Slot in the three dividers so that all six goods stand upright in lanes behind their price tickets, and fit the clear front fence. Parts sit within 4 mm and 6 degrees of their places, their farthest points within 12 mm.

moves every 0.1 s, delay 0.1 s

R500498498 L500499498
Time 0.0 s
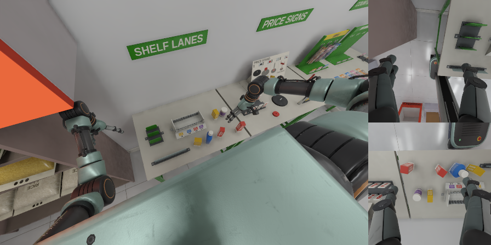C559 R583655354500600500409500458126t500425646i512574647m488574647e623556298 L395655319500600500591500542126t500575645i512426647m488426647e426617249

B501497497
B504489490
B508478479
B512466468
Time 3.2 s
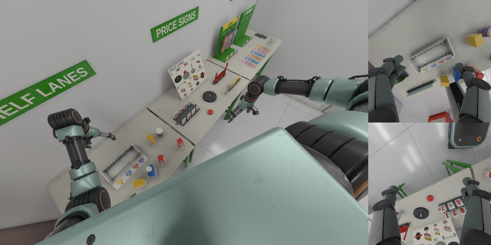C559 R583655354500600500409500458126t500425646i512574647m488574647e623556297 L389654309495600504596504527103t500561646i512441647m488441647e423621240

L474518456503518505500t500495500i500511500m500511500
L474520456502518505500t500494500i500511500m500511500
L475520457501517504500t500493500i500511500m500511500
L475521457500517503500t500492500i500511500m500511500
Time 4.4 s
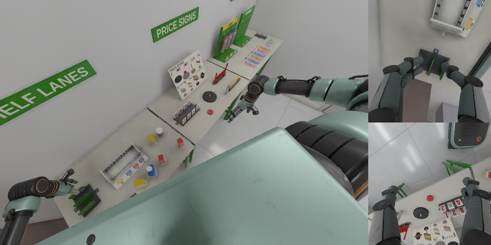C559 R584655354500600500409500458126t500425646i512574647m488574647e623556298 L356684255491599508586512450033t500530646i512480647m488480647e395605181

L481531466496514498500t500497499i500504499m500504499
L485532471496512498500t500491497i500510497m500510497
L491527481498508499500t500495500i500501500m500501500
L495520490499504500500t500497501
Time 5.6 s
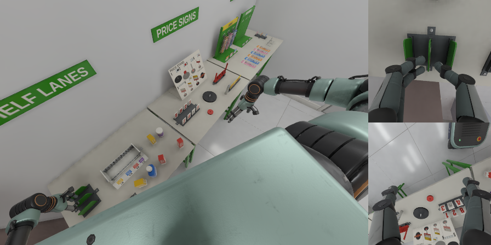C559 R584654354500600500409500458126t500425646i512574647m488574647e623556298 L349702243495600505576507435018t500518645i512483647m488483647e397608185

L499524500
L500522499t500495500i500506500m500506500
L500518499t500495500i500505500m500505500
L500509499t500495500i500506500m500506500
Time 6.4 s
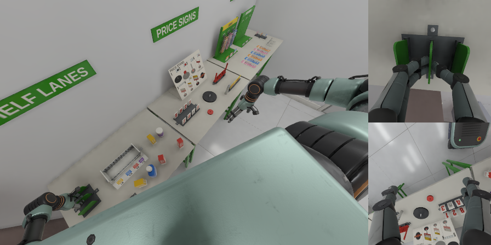C559 R583655354500600500409500458126t500425646i512574647m488574647e623556298 L348713244495600504576507435000t500510645i512493647m488493647e400614194

L500479500500499500500t500476486i500519490m500519490
L507469507500494500500
L514464515501489500500
L519467522502485501500
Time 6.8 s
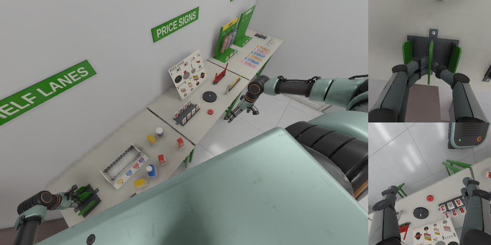C559 R584654354500600500409500458126t500425646i512574647m488574647e623556298 L351702247494600504581507442000t500509644i512494646m488494646e399610187

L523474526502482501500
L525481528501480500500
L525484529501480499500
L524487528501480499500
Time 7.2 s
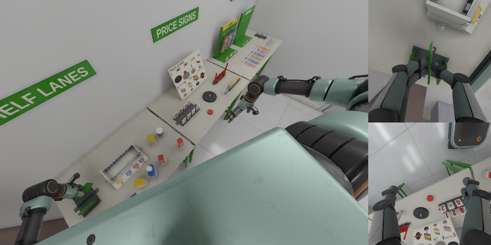C559 R584654354500600500409500458126t500425646i512574647m488574647e623556298 L361693259492600504594509466000t500509644i512494646m488494646e402614189

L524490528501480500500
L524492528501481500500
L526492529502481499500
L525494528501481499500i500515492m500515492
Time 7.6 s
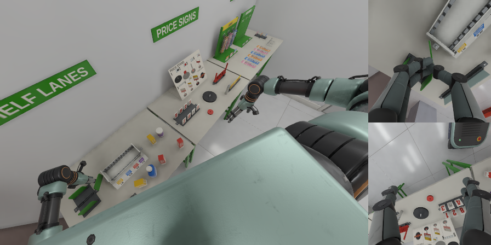C559 R584655354500600500409500458126t500425646i512574647m488574647e623556298 L371689271492600504599508494000t500502641i512498644m488498644e410620197

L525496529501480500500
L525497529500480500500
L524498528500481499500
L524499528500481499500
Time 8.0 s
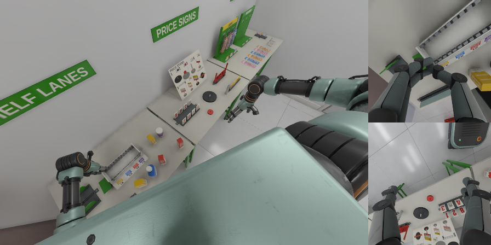C559 R583655354500600500409500458126t500425646i512574647m488574647e623556298 L382688283492600502597508523000t500502641i512499644m488499644e421626210

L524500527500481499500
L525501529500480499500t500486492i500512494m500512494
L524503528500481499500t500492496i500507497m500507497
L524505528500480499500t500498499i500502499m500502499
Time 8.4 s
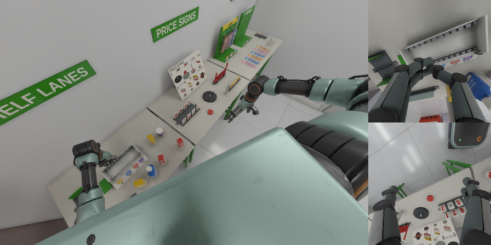C559 R583655354500600500409500458126t500425646i512574647m488574647e623556298 L392688296493600499587506549000t500502642i512498644m488498644e430627224

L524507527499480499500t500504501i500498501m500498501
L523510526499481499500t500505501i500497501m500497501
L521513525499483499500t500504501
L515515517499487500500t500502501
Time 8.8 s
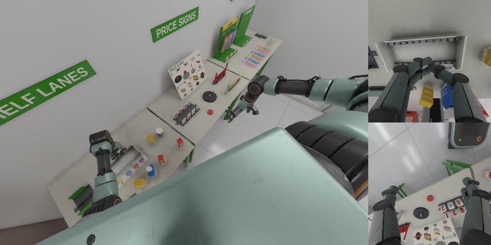C559 R583655354500600500409500458126t500425646i512574647m488574647e623556298 L401692306495600496572506569000t500506643i512496645m488496645e435625234

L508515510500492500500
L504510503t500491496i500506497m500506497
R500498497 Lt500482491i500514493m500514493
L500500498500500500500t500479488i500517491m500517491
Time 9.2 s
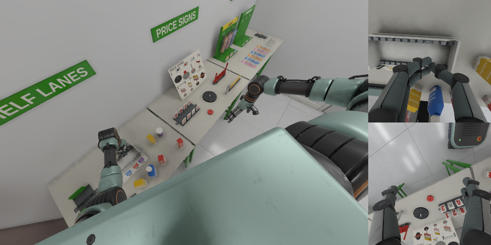C559 R583655354500600500409500458126t500425646i512574647m488574647e623556298 L404697310495600495565507576000t500505643i512497645m488497645e437623240

L499499498t500487493i500511495m500511495
L499498498t500492495i500507496m500507496
L497491496500503499500t500505500i500494501m500494501
L494485492500507499500t500524504i500476504m500476504
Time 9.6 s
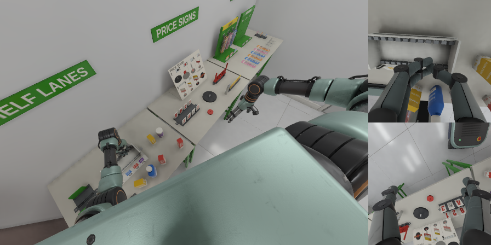C559 R583655354500600500409500458126t500425646i512574647m488574647e623556298 L404696309496600495566507575000t500503642i512497645m488497645e437623240

L490484486500513499500t500545504i500454503m500454503
L487487481500518499500i500459502m500459502
L485491478500520499500t500529500
L484494479500520498500i500488498m500488498
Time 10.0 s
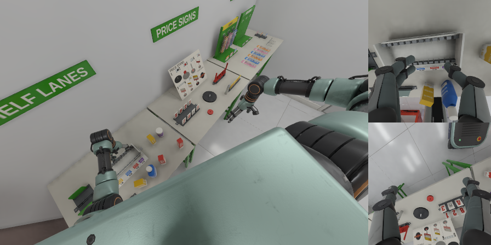C559 R583655354500600500409500458126t500425646i512574647m488574647e623556298 L399691303496600496581506558073t500546646i512455648m488455648e434626233

L484497479500520498500t500505499
L485498479500520499500
L485499479500520499500
L485499478500520499500
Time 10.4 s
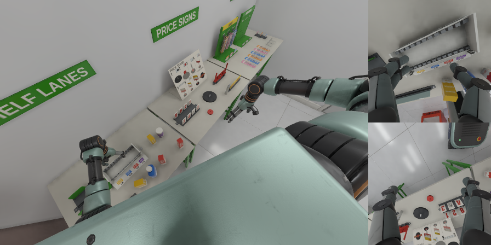C559 R583655354500600500409500458126t500425646i512574647m488574647e623556298 L393690295497600497595504531083t500551645i512451647m488451647e429627224

L484500478500519499500
L484501478500520499500
L484502479500520498500
L484502479500520498500
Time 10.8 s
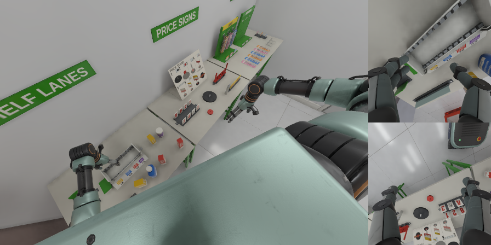C559 R583655354500600500409500458126t500425646i512574647m488574647e623556298 L386690286498600498600502503083t500551645i512451647m488451647e423626216

L485502479500519499500
L485503478500519499500
L485504478500520499500
L485505479501520499500
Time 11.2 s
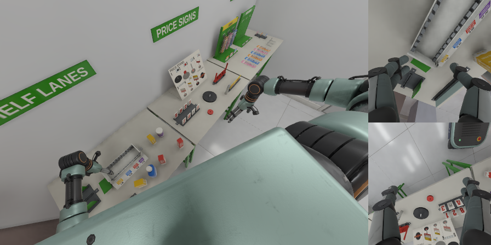C559 R584655354500600500409500458126t500425646i512574647m488574647e623556298 L380692278499600498597501474083t500551645i512451647m488451647e417624208

L485507479501520499500
L485508478501520500500
L485511479501519500500
L486514480500519499500
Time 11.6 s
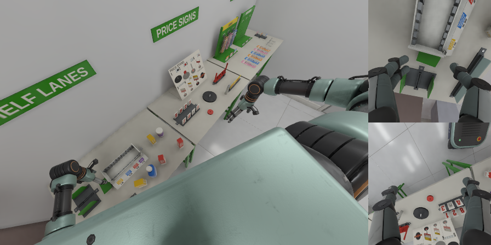C559 R584655354500600500409500458126t500425646i512574647m488574647e623556298 L374696269499600500585501447083t500551645i512451647m488451647e412622201

L489516485500514499500
L494516490500509500500
L497510495
hold
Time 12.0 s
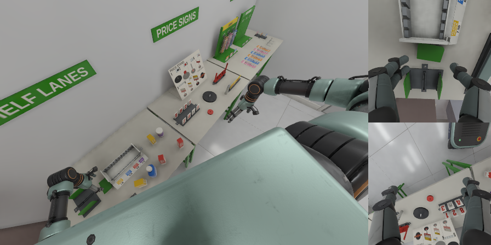C559 R584655354500600500409500458126t500425646i512574647m488574647e623556298 L371702265500600499576500435083t500551645i512451647m488451647e411621200

hold
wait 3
L500499498
hold
hold
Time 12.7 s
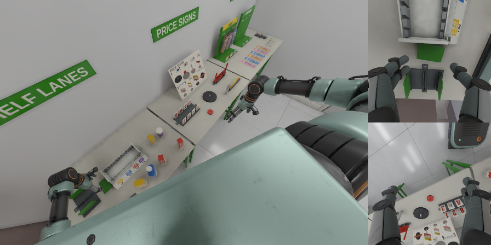C559 R584655354500600500409500458126t500425646i512574647m488574647e623556298 L371702265500600499576500436083t500551645i512451647m488451647e411621200

hold
L498505498502502498500
L497512496504504496500
L496519495505506494500
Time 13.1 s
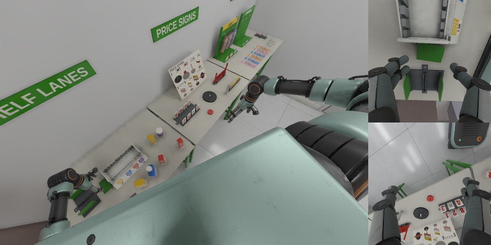C559 R584655354500600500409500458126t500425646i512574647m488574647e623556298 L370704264502600502575499433083t500551645i512451647m488451647e409621199

L497523495506506494500
L498525496505505495500
L499526497504505496500
L501523500
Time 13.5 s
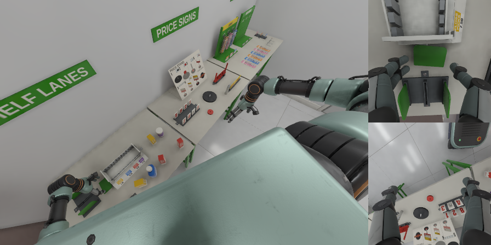C559 R584655354500600500409500458126t500425646i512574647m488574647e623556298 L370713263510599507570499428083t500551645i512451647m488451647e408620202

L501518501501501499500
L501514500
L501512499
L501506499
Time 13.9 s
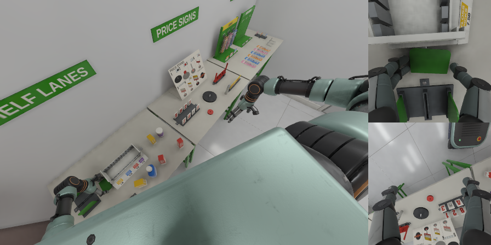C559 R584655354500600500409500458126t500425646i512574647m488574647e623556298 L370721263512599509568498427083t500551645i512451647m488451647e409621208

hold
L500500499
Lt500494500i500504500m500504500
Lt500493500
Lt500498500i500505500m500505500
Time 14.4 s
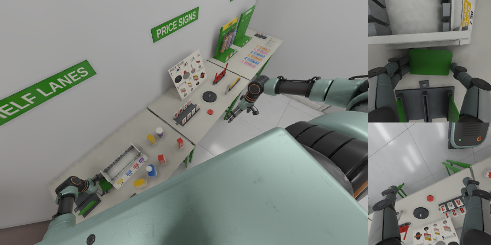C559 R584655354500600500409500458126t500425646i512574647m488574647e623556298 L370722264511599509568498427080t500549645i512451647m488451647e409621210

Lt500498500i500501500m500501500
Lt500496500i500503500m500503500
hold
Lt500494500i500504500m500504500
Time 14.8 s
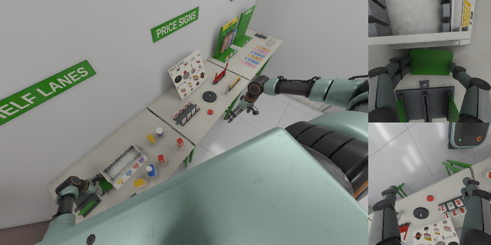C559 R584655354500600500409500458126t500425646i512574647m488574647e623556298 L370722264512599509568498427075t500546645i512453647m488453647e409621210

Lt500494500i500505500m500505500
Li500505500m500505500
Lt500494500i500505500m500505500
Lm500505500
hold
Lt500493500i500506500m500506500
L500499499
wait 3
L500499499
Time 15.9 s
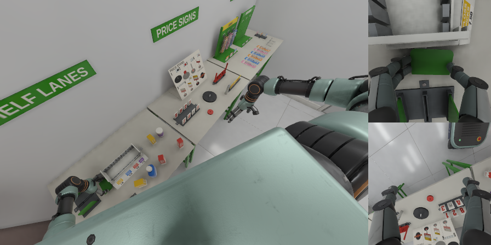C559 R584655354500600500409500458126t500425646i512574647m488574647e623556298 L370722264512599509568498427071t500543646i512456647m488455647e409621209

hold
L500499499
hold
Lt500493499i500504500m500505500
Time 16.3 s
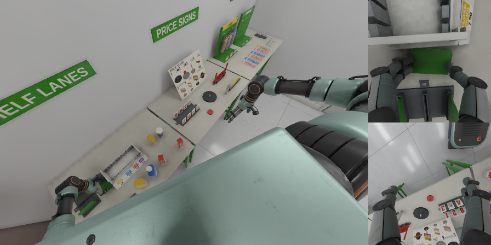C559 R584655354500600500409500458126t500425646i512574647m488574647e623556298 L370722264511599509568499427065t500541646i512458647m488458647e409621209

L500500499i500505500
Lt500491499i500506500m500506500
L500499499i500507499m500507499
L500497499t500490498
L499494499
L499489499
L500485499
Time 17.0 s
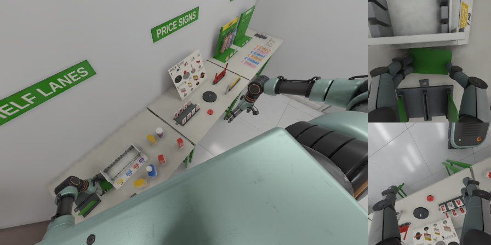C559 R584655354500600500409500458126t500425646i512574647m488574647e623556298 L370720264511599509568498427065t500541645i512458647m488458646e409621207

L500483499
L500484498
L499490499
hold
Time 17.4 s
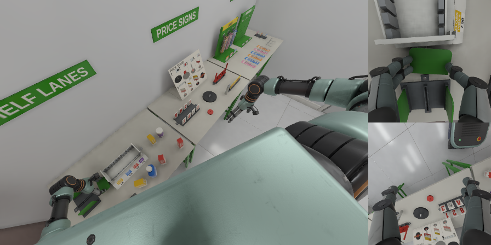C559 R584655354500600500409500458126t500425646i512574647m488574647e623556298 L370714263511599509568498427065t500541645i512458647m488458646e408620203

hold
hold
hold
hold
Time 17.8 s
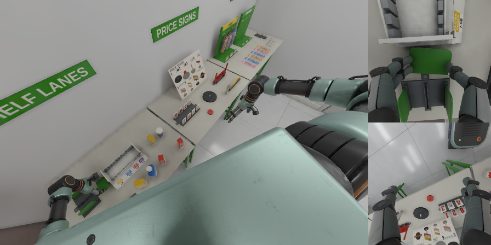C559 R584655354500600500409500458126t500425646i512574647m488574647e623556298 L370714263512599509568498427065t500541645i512458647m488458646e408620203

L501491499
L500480499
L500469499
L500464498
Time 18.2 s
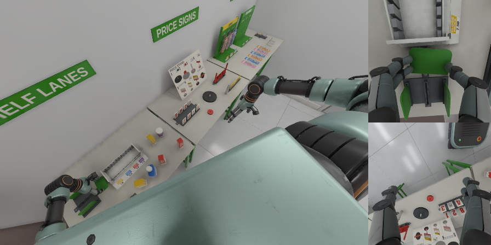C559 R584655354500600500409500458126t500425646i512574647m488574647e623556298 L370706263511599509568498427065t500541645i512458647m488458646e407619198

L500467499
L500476499
L500488499
L500496499
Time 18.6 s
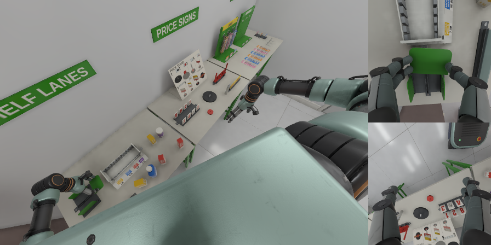C559 R584655354500600500409500458126t500425646i512574647m488574647e623556298 L370696264511599509568499427065t500541645i512458647m488458646e404616193

hold
hold
B498497502
B491488509
B485478516
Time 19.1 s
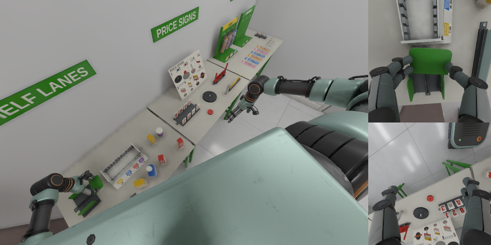C559 R584655354500600500409500458126t500425646i512574647m488574647e625556298 L371696263512599509568498427065t500541645i512458647m488458646e406616192

B484476518
B489484512
hold
hold
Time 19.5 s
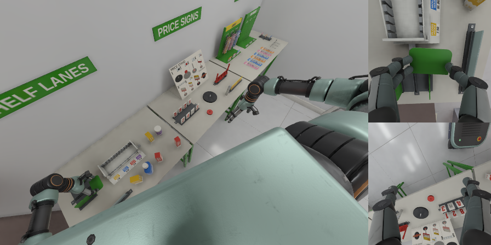C559 R582655354499600500409499458126t500425646i512574647m488574647e620556299 L369695264511599509568499427065t500541645i512458647m488458646e400616194

L491505501500500499500
hold
L500499499
hold
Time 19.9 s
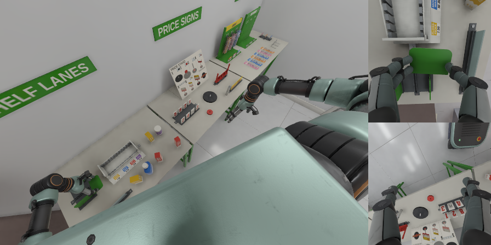C559 R584654354501600500409500458126t500425646i512574647m488574647e625556298 L371697263512599509568498427065t500541645i512458647m488458646e406616193

hold
hold
hold
hold
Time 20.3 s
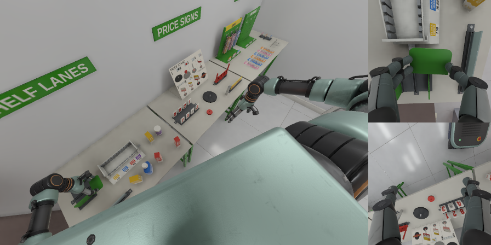C559 R583655354500600500409500458126t500425646i512574647m488574647e622556298 L369696263511599509568499427065t500541645i512458647m488458646e402616193

L502494496500503500500
L507486492500507501500
L514486488501512502500
L519491485501517503500
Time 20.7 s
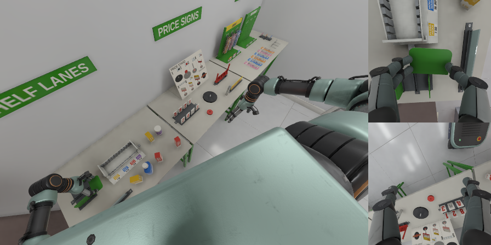C559 R584655354500600500409500458126t500425646i512574647m488574647e624556298 L372693262511599508563499422065t500541645i512458647m488458646e403614188

L520497484501519503500
L519500484501519502500
L519503483500519502500
L519504483500519502500
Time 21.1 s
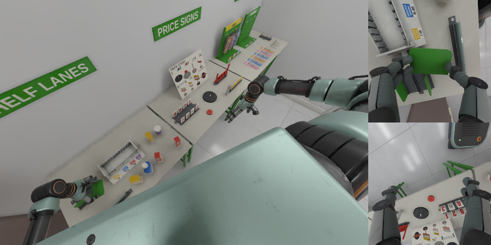C559 R583655354500600500409500458126t500425646i512574647m488574647e623556298 L380692255509599507540503408065t500541645i512458647m488458646e406612180

L521505483500519502500
L520505483500519502500
L520506483500519502500
L520507483500519502500
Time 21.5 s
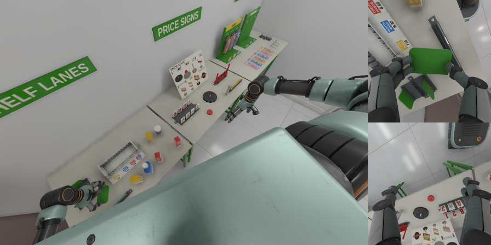C559 R584655354500600500409500458126t500425646i512574647m488574647e623556298 L388694248507600504513503401065t500541645i512458647m488458646e411612174

L520508484500519502500
L520508483500519502500
L520509483500519501500
L520510482499519501500
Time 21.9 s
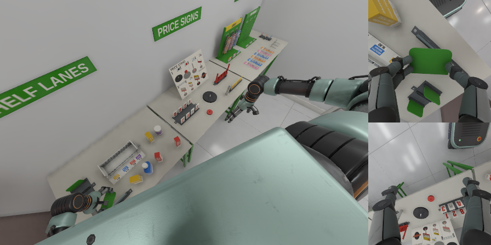C559 R584655354500600500409500458126t500425646i512574647m488574647e623556298 L397698242505600502485503401065t500541645i512458647m488458646e419612169

L520511483499519501500
L519512484500518502500
L519514484500519501500
L520515483499519501500
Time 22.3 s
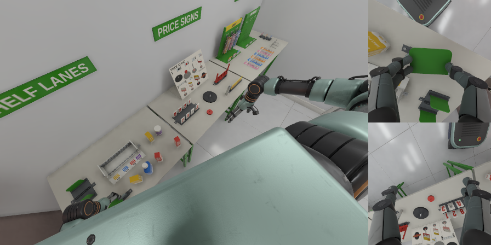C559 R584655354500600500409500458126t500425646i512574647m488574647e623556298 L405703235503600501458502409065t500541645i512458647m488458646e428613165

L519518484499518501500
L518522485499517501500
L513522489499513501500
L507519494500508500500
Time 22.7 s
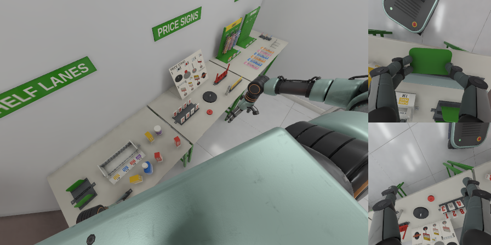C559 R583655354500600500409500458126t500425646i512574647m488574647e623556298 L413711229502600498436500423065t500541645i512458647m488458646e438614165

L502511498
L500504499500501500500
hold
hold
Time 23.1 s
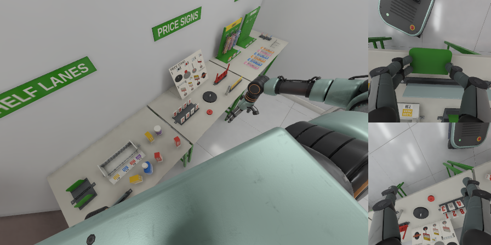C559 R583655354500600500409500458126t500425646i512574647m488574647e623556298 L414715228502600498433500426065t500541645i512458647m488458646e439615167

L500506499
L501513499
L501517499
L500516499
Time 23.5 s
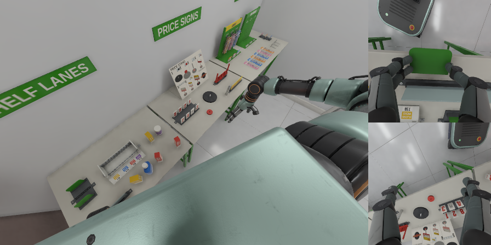C559 R583655354500600500409500458126t500425646i512574647m488574647e623556298 L414719228502600498432500426065t500541645i512458647m488458646e440617169

L500509499501500500500
L500503499
hold
hold
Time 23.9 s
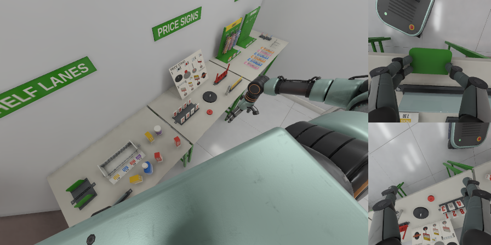C559 R584655354500600500409500458126t500425646i512574647m488574647e623556298 L414723228501600499432500426065t500541645i512458647m488458646e441618170

L500498499
Lt500495500i500504500m500504500
Lt500503500i500498500m500498500
L499498499t500509500i500494500m500494500
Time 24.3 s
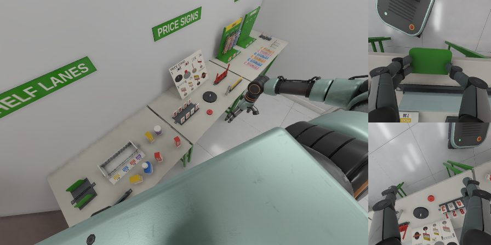C559 R583655354500600500409500458126t500425646i512574647m488574647e623556298 L414722228501600499433500426065t500541645i512458647m488458646e441618170

L499490499t500510500i500492500m500493500
L500482499500499500500t500495500i500505500m500505500
L501480498501497501500t500488500i500512500m500512500
L501483498503494503500i500512500
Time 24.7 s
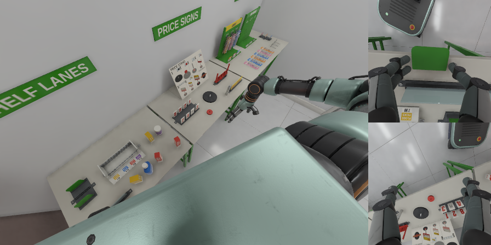C559 R584655354500600500409500458126t500425646i512574647m488574647e623556298 L414716228501600499434500425066t500541645i512459647m488459647e440615166

L502489497505489505500t500488500i500512500m500512500
L502494496506485506500t500488500i500512500m500512500
L503498496507484506500t500489500i500512500m500512500
L503500496508484506500t500497499i500503499m500503499
